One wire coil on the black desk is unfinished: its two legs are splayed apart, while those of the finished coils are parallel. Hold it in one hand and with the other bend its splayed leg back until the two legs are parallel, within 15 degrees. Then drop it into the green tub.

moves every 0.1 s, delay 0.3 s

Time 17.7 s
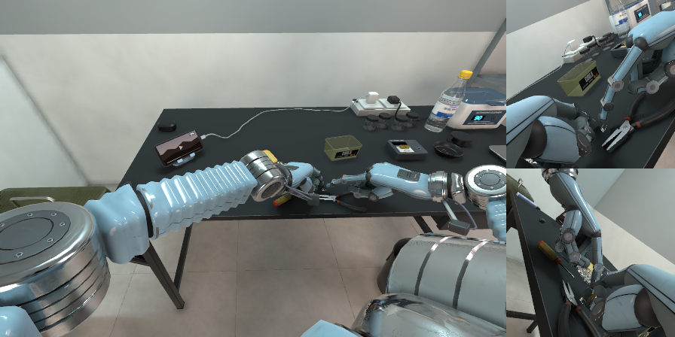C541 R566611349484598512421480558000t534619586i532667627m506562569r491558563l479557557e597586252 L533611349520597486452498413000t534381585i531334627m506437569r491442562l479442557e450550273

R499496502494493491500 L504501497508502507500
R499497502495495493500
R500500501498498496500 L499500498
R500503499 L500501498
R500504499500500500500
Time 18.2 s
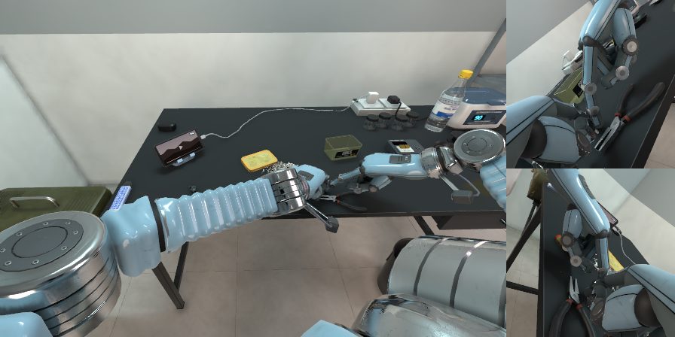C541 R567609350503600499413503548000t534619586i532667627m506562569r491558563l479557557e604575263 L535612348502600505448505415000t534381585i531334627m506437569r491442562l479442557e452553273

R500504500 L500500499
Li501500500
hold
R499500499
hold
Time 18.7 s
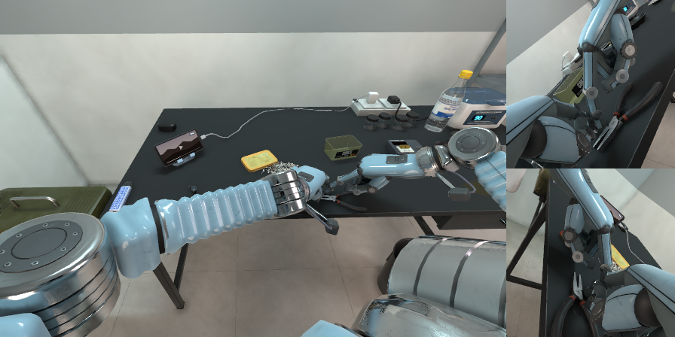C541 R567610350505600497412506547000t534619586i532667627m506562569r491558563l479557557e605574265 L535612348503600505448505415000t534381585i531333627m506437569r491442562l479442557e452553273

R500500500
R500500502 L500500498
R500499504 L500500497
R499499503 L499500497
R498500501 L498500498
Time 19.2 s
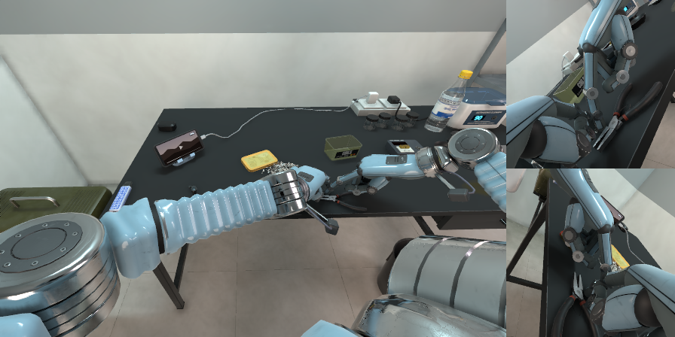C541 R567611351505600497412505548000t534619586i532667627m506562569r491558563l479557557e604574265 L535613347503600505448505415000t534381585i532333627m506437569r491442562l479442557e451553273

R497500500 L497499499
R496500499 L496499499
R493500499 L494500499
R491500499 L491500499
R489500499i499500500 L487500499i499500500
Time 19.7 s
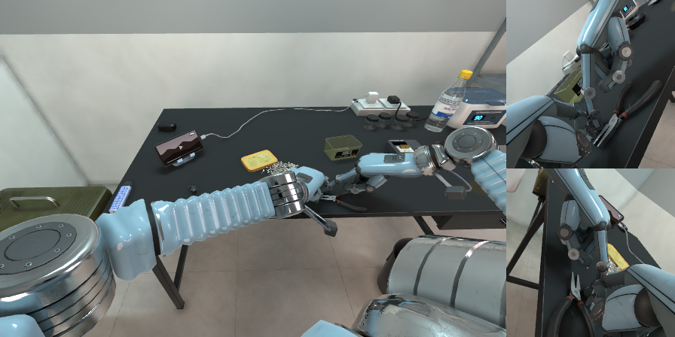C541 R566611352505600497412505547000t534619586i532667627m506562569r491558563l479557557e604574266 L534612347503600505448505415000t534381585i532333627m506437569r491442562l479442557e450553273

R487499498 L485500498
R487499497 L483500496
R487500496 L483499494
R488500494 L484499492i501501500
R490500492 L485500490
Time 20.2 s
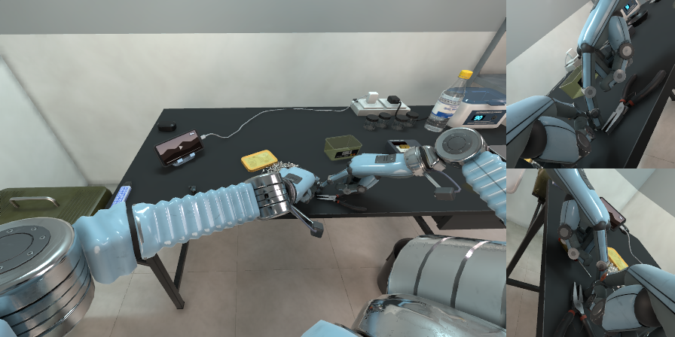C541 R560610351505600497412505547000t534619586i531667627m506562569r491558563l479557557e604575266 L527613346503600505448505415000t534381585i531333627m506437569r491442562l479442557e443553271

R491500491i501500500 L486500487
R492500490 L488500485
R494499489 L491500484
R495499488 L494500483e488500494
R497500487 L496499483e490500495
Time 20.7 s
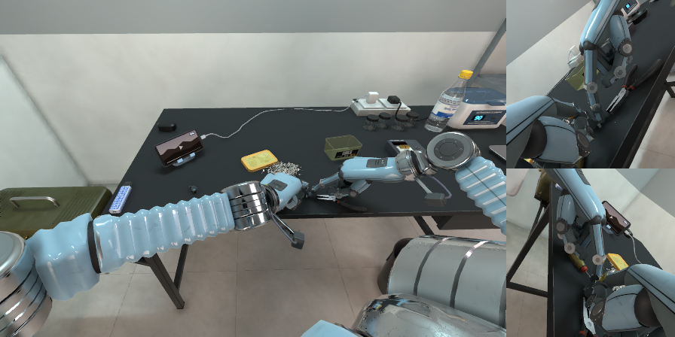C541 R555611347505600497412505548000t534619586i531667627m506562569r491558563l479557557e604576264 L519612341503600505448506415000t534381585i532334627m506437569r491442562l479442557e435554268

R499500487 L498500483e492502495
R500500489 L499500487e495502497
R500500492 L500500492
R502500497 L499500497
R503498500 L497498500
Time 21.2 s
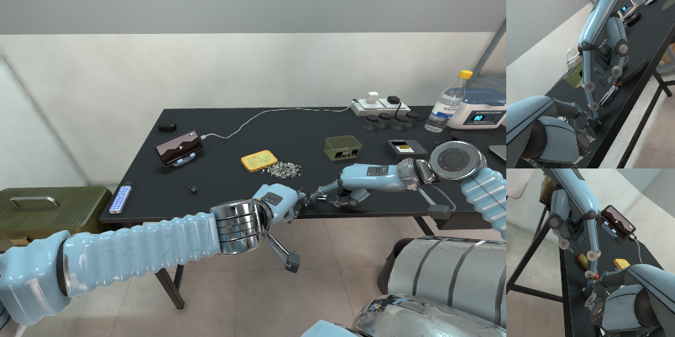C541 R553611340505600498412505548000t534619586i532667627m506562569r491558563l479557557e604576256 L517613331503600505448506415000t534381585i532334627m506437569r491442562l479442557e428556264

R502492501 L498493501
R502485503 L499489501500501500500
R506475514 L497488503501505499500
R511469524500501500500 L495489507502511499500
R511475525502506503500 L494490510502514498500
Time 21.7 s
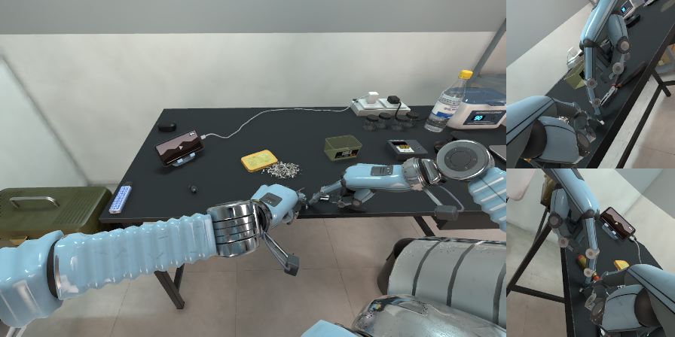C541 R554607340505600497412505548000t534619586i532667627m506562569r491558563l479557557e605574257 L516610331503600505447505415000t534381585i532334627m506437569r491442562l479442557e427554264

R510484520504511505500 L494490510502515498500
R509489516505514506500 L494490508501515498500e507450508
R508491515506515506500 L495490508501514497500e525430512
R508492515506515506500 L495491509502508498500
R508492514506514506500 L496494506
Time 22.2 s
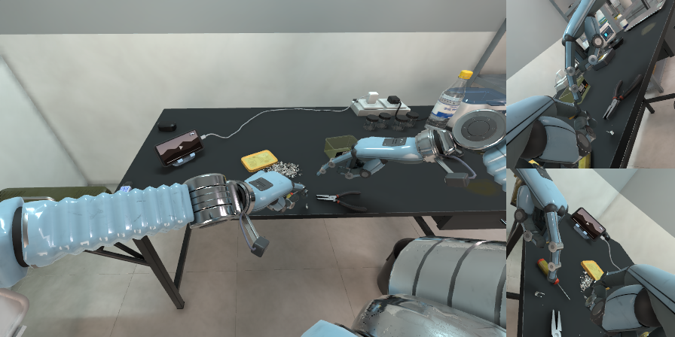C541 R559596351499600501418499557000t534619586i532667627m506562569r491558563l479557557e606571263 L514605335506600507430509429000t534381585i532334627m506437569r491442562l479442557e424543265

R504494509504509504500
hold
R501500500500501500500
hold
hold
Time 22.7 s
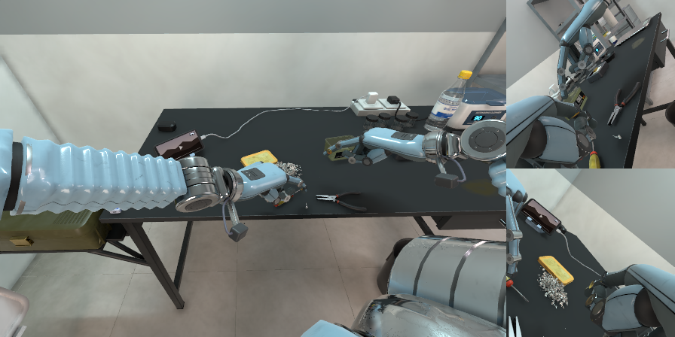C541 R562592359491599510434486574000t534619586i532667627m506562569r491558563l479557557e604576259 L512603338509599508423512437000t534381585i532334627m506437569r491442562l479442557e433522268

hold
Lt500505508i499501500m500500504
Lt497526530i497504501m500494524r500499502
Lt491556542i495508501m499460554r500500502l501499502
Lt486575533i495509500m500430553r500498506l501500502
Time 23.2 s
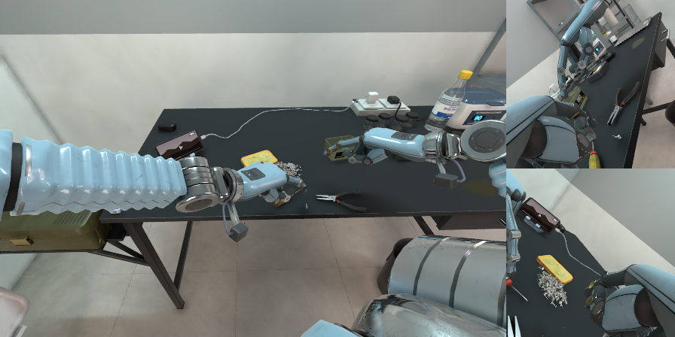C541 R562592359491599510434486574000t534619586i532667627m506562569r491558563l479557557e604576259 L512603338509599508423512437000t534381586i532334627m506437569r491442562l479442557e433522268

Lt485568512m501425530l501498504
Ll501498504
Lt495522496m501474498r500499502
Lm500486498r500499502
Ll501499501
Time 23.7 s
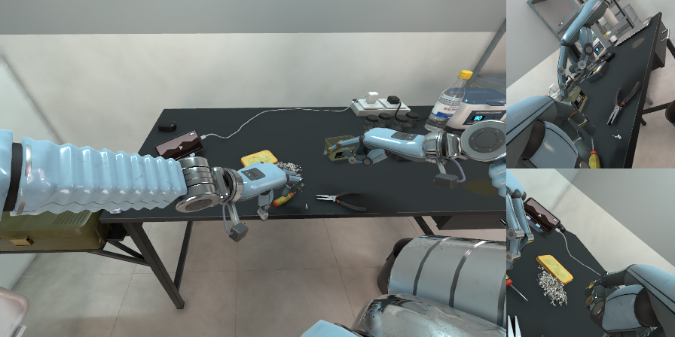C541 R562592359491599510434486574000t534619586i532667627m506562569r491558563l479557557e604576259 L512603338509599508423512437093t519464629i526345627m506364630r491440568l479441560e433522268

Lt500502499m500496499r499499501
Lt500500499r499499501
Lr500499501
Rt500495507i499498500m500500504 Lr500499501
Rt497476528i497495501m499506525r500501501l500501500 Lt500502500
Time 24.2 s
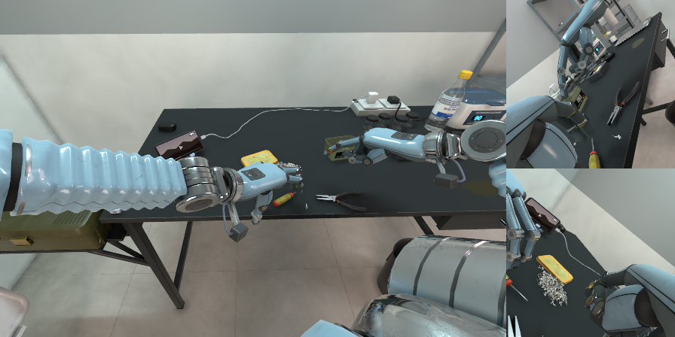C541 R562592359491599510434486574000t534619586i532667627m506562569r491558563l479557557e604576259 L512603338509599508423512437108t516476626i526345627m507345627r490438571l479439563e433522268

Rt490437542i495493501m499540554r500502504l501501501
Rt486418532i495492500m500570553r500501504l501501502
Rt486438514m501575530r500503506l501502505
Rt491465499i498497499r500502505
Rt495482497m501529497r500502504
Rt498490497l501501501
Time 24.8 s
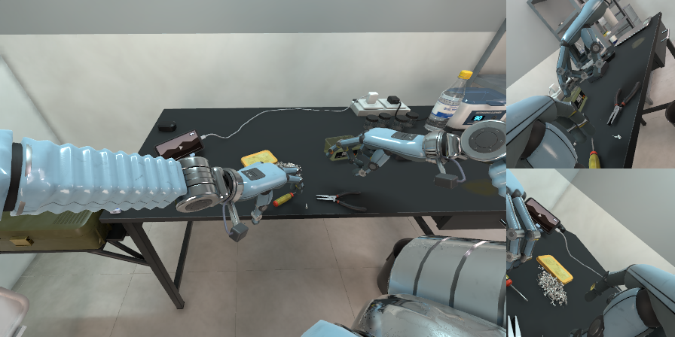C541 R562592359491599510434486574069t523550630i527657628m505614629r491560566l479558559e604576259 L512603338509599508423512437108t516477626i526345627m507345627r491437572l479439563e433522268

Rt499494498r500501501
hold
Rt500499499
R500499501t500504500i500495500m500495500 Lt500496500i500505500m500505500
R501500511501505501500t500508502i500488500m500488500 L502499501t500495500
